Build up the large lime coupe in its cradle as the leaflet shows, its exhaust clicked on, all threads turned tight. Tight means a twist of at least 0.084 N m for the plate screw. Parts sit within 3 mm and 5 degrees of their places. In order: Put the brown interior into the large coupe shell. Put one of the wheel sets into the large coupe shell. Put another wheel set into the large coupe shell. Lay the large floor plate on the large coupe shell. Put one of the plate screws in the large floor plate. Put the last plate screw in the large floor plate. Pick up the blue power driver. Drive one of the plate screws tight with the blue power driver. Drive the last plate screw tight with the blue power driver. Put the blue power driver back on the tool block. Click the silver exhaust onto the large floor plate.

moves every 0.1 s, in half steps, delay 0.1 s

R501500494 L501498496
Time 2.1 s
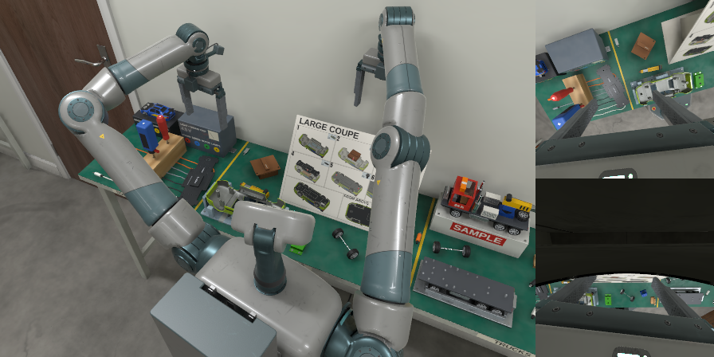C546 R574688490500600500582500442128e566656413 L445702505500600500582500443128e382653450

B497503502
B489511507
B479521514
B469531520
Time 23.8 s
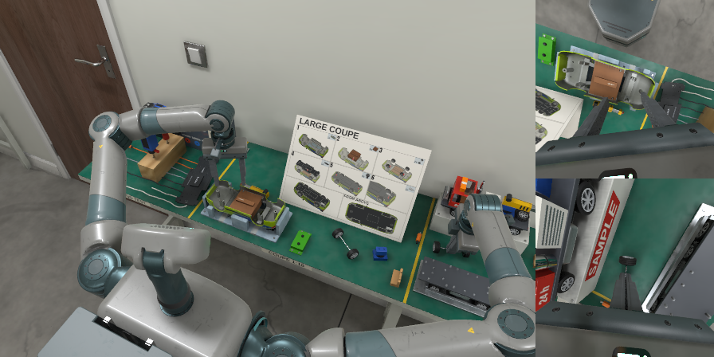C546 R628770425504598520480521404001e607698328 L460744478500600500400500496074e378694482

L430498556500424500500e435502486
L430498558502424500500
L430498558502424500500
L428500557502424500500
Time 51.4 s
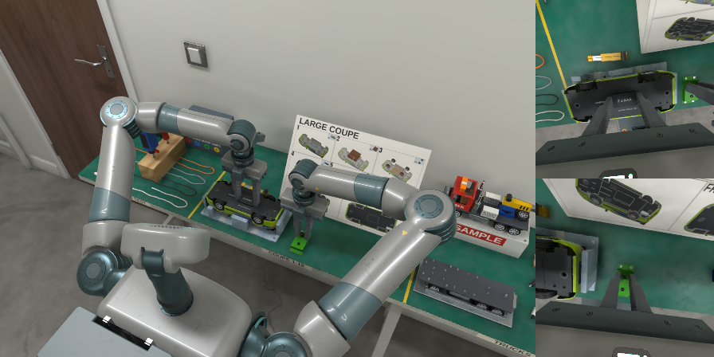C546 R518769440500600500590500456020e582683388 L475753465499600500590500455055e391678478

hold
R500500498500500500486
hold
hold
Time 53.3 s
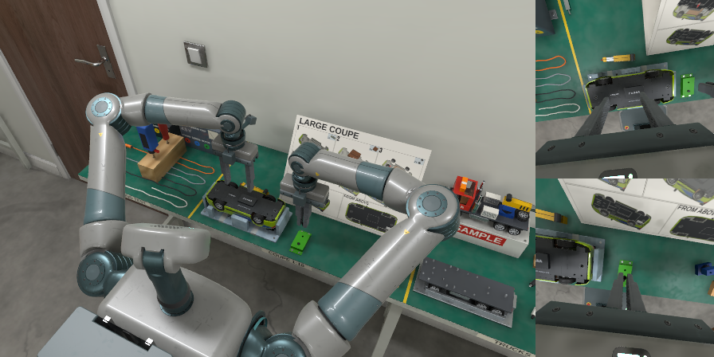C546 R517748441500600500590500456008e578670384 L465735471500600500590500456070e379672474

R392452558e408468578 L394406566
R375478569e394482592 L390418569
R369492572e387492595 L383432574500498500500
R367498572e382498592 L378450578
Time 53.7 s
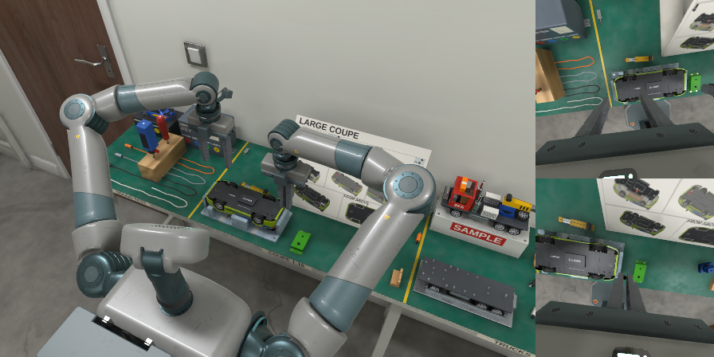C546 R503740449500600500590500456008e566666394 L451722481500600500590500456070e368670471

R365498572e379502586 L374462579
R365500572e376508581 L372470581e425512474
R367500572e373514575 L372472581e432502469
R369500570e368520568 L374472581e439490464
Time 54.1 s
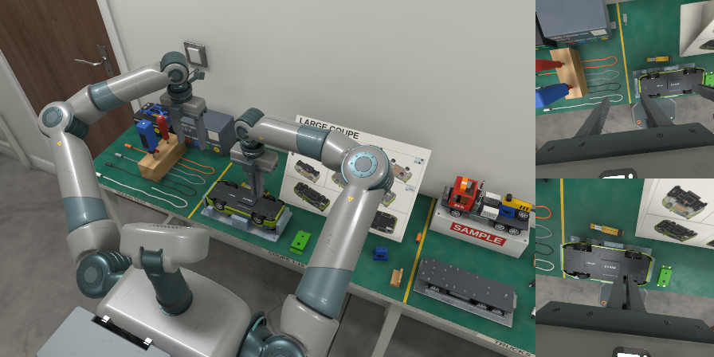C546 R478740462501600499590499456008e541666411 L428715496501600499590499457070e351673466

R369498570e365524561 L374474581502498502500e449492467
R372498569e360528554 L374474581e456490469
R389508559e377530545 L374474581e467496477
R422524542 L374474579e474502486
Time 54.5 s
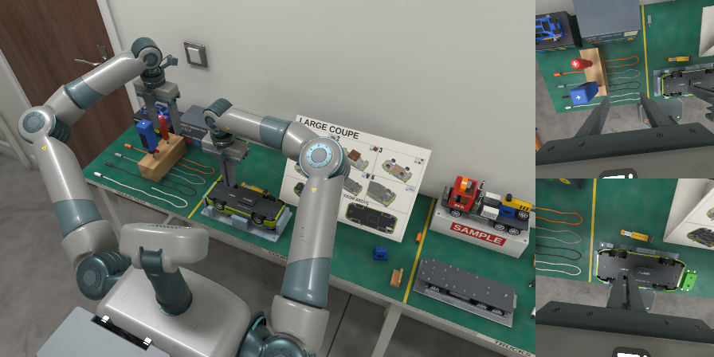C546 R459740473500600499590499456008e524668418 L410711507501600499590499457070e344672462

R458530524 L392480570e485510495
R484522510 L417494551e488514500
R496510501 L450506533e493514503
L475506516e496510501
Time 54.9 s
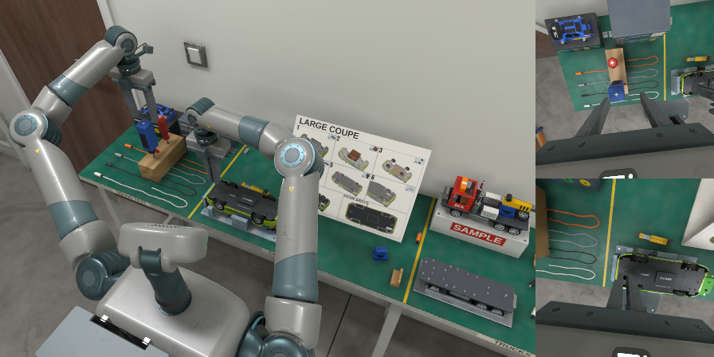C546 R449744478500600499590499456008e513673422 L390709520501600499591499458070e340674460

L491502505e500504502
hold
hold
hold
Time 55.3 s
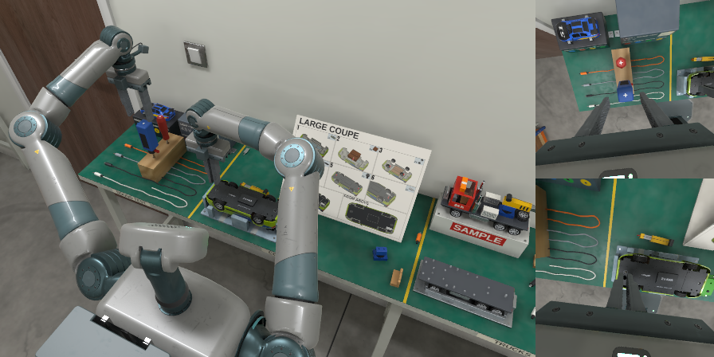C546 R449744478500600500590500456008e513672422 L388710521500600499591500458070e339674460

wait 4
R503498496 L503496496
hold
hold
hold
L503498496
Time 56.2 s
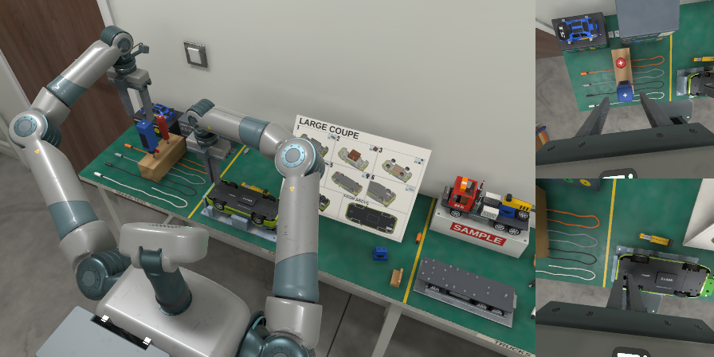C546 R449744478500600500590500456008e513672422 L388709521500600500591500458070e339674460

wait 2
R501500496
R501504496
R503510496
R503512496
R503514496
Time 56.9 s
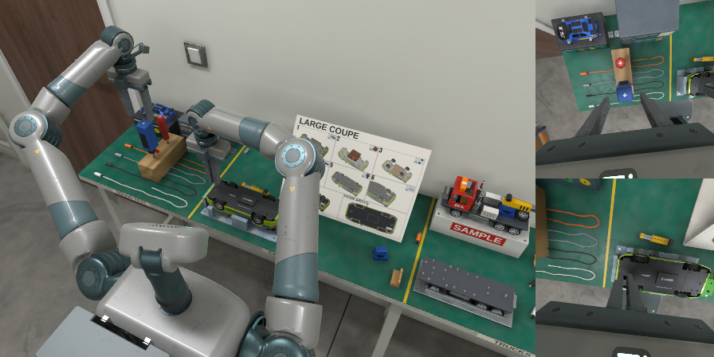C546 R449745478500600500590500456008e513673422 L388709521500600500591500458070e339674460

R503514496
R501514496
R501512496
R501512496
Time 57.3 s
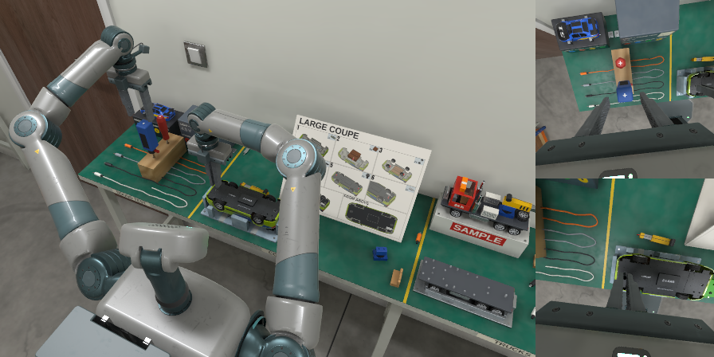C546 R449748478500600500590500456008e514674423 L388709521500600500591500458070e339674460

R501512496
R502514498
R502514498
R500514498
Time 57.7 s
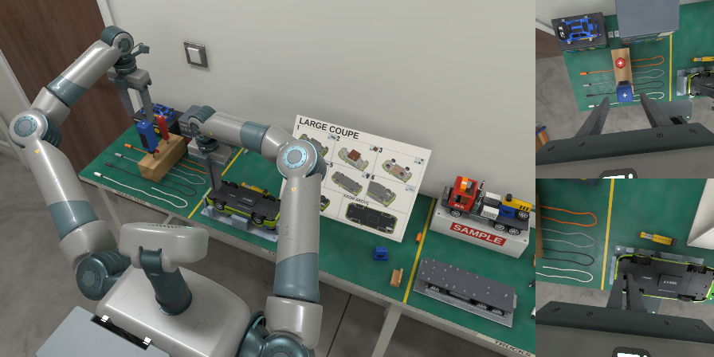C546 R449750478500600500590500456008e514675423 L388709521500600500591500458070e339674460

R501512496
R501512496
R501508496
hold
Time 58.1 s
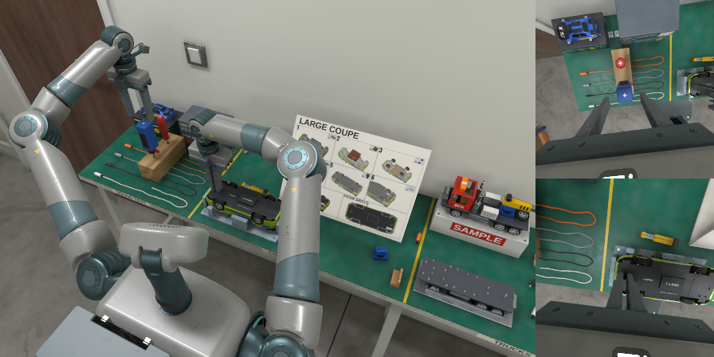C546 R449752478500600500590500456008e515676424 L388709521500600500591500458070e339674460

R500498498
hold
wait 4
R500498498500500500522
hold
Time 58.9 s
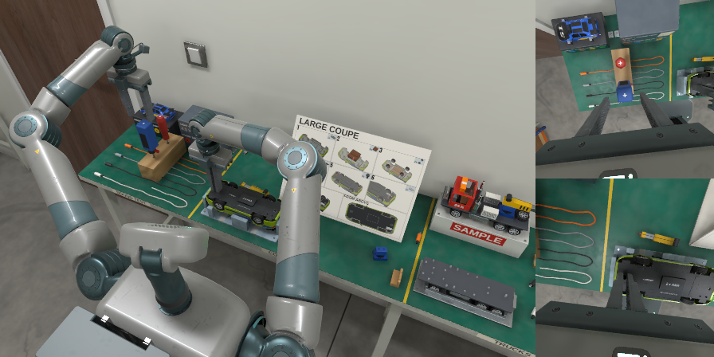C546 R449752478500600500590500456008e515676424 L388709521500600500591500458070e339674460

hold
R503498496
R503492496
R503470496
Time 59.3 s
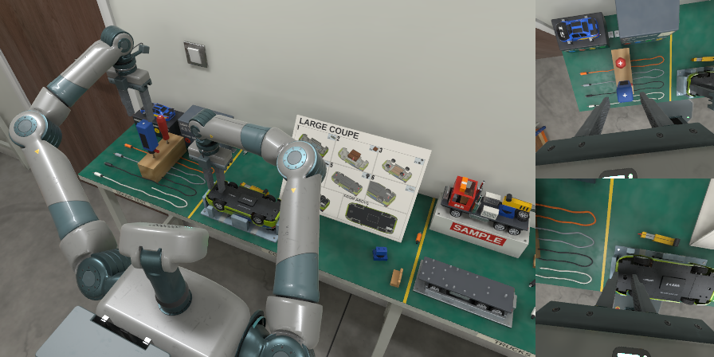C546 R449752478500600500590500456030e515676424 L388709521500600500591500458070e339674460

R510448489
R539434470
R571436447
R605454426e615458450
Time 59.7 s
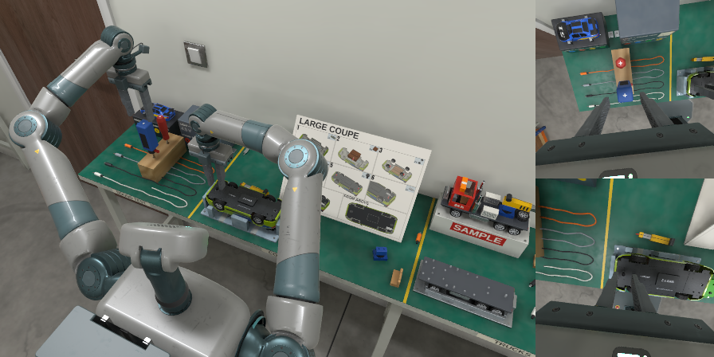C546 R452745476500600500590500456030e520671421 L388710521500600500591500458070e339674460

R623476412e633466440
R631490405e640474433
R633498404e639484427
R635498402e636490421
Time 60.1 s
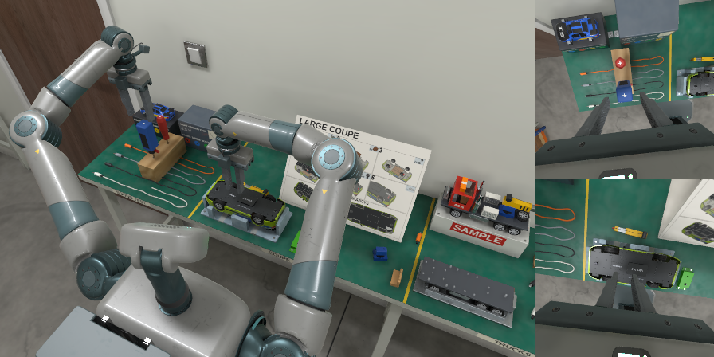C546 R469741465500600501590500456030e537667413 L388709521500600500591500458070e339674460

R635500402e633498414
R635500402e628504407
R635500402e623508400
R635504402e620514394
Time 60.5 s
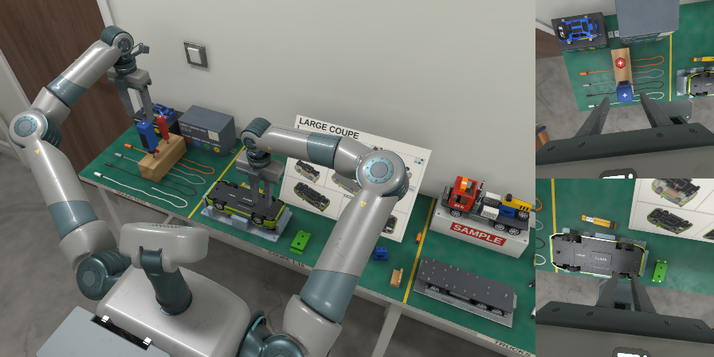C546 R490741450500600501590501456030e559665399 L388709521500600500591500458070e339674460

R626516407e610524398
R597558428e586542431
R562596453e559558471
R530608476498500500500e534560503
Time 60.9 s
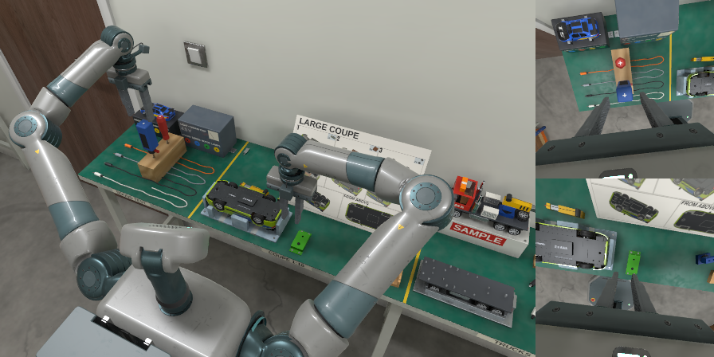C546 R512746435500600501590501456030e579670382 L388709521500600500591500458070e339674460

R512592490e518550515
R503558494
hold
hold
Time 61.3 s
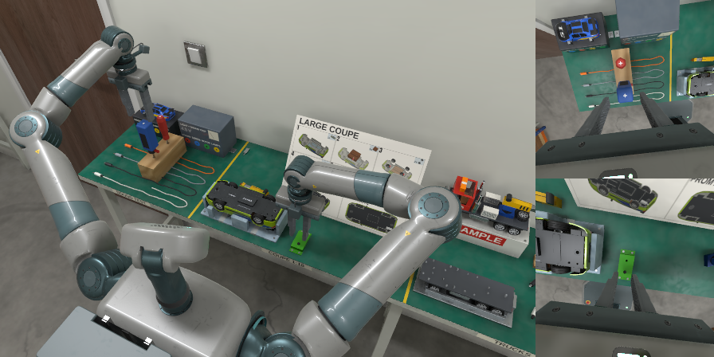C546 R514760433500600500590500456030e582677384 L388710522500600500591500458070e339674460

hold
hold
hold
hold
R500522498500500500490
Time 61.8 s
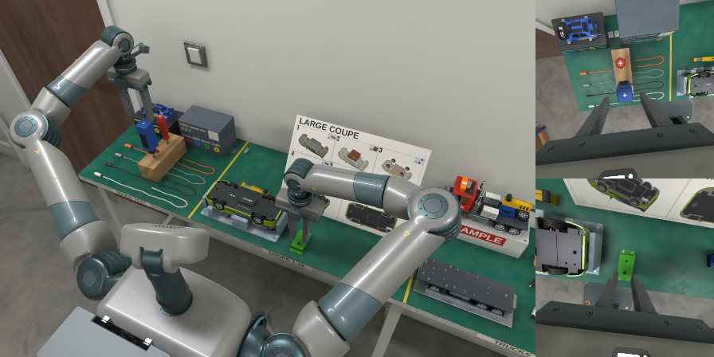C546 R514760433500600500590500456030e582677384 L388709521500600500591500458070e339674460

R500542498
R500552498
R502544500
R500528498502502500500
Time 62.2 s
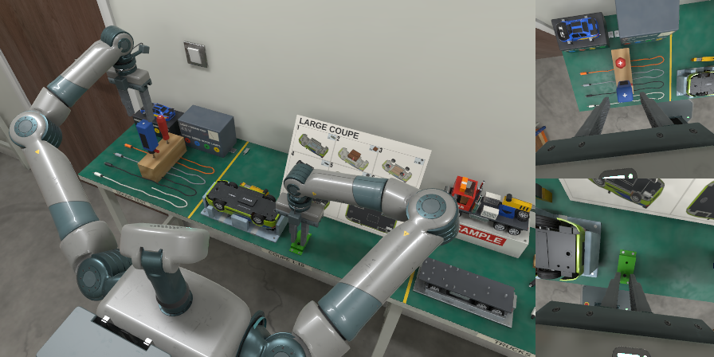C546 R514766433500600499590500456020e582680385 L388710521500600500591500458070e339674460

hold
hold
hold
hold
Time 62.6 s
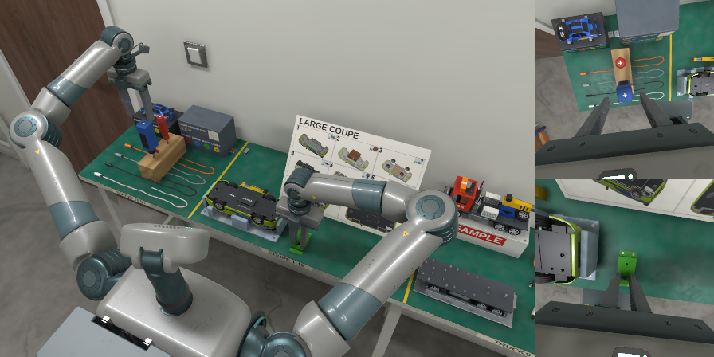C546 R514769433500600500589500455020e582682386 L388709521500600500591500458070e339674460

R500500498500500500486
hold
hold
hold
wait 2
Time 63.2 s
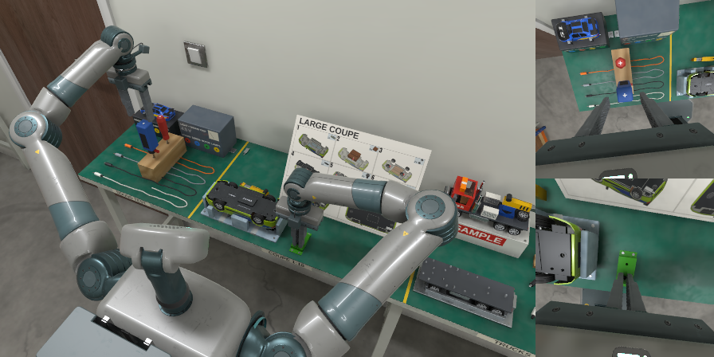C546 R514769433500600500589500455008e582682386 L388709521500600500591500458070e339674460

R500474498e497484495
R500446500e494470489
R490410513e481450491
R478386525e467442501
R462372545e450438518
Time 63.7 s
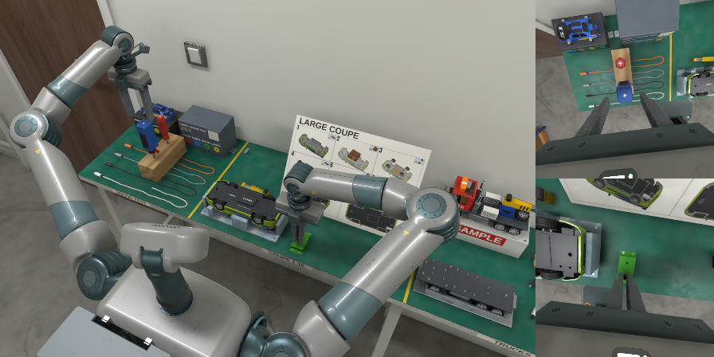C546 R514763434500600500589500455008e581678385 L388710521500600500591500458070e339674460

R450374561e435442536
R432404582e417458562
R422440595e408478578
R430488584e421500576
